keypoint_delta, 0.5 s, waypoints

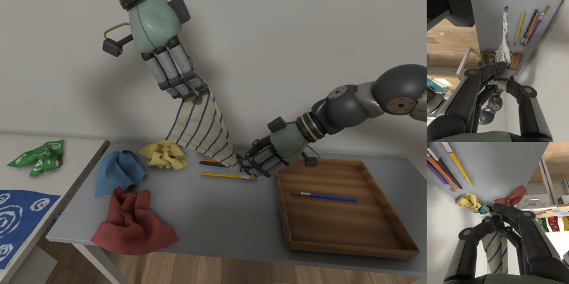R 80 364 343, -70 71 6, -9 0 -100, 0, tips 0 -4 143, 23 0 145, 0 12 148, -23 -1 144. L -41 176 350, 41 91 -4, 10 0 100, 0, tips 0 5 145, 23 6 144, 0 -10 150, -23 4 144. Base. Camera 551, 0 65 76, 100 0 0

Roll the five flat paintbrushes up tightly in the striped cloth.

R495505500505501556495501445t500466502i500537502m500524498r500537502 L500500500t500488494i500500500m500515493r500501499
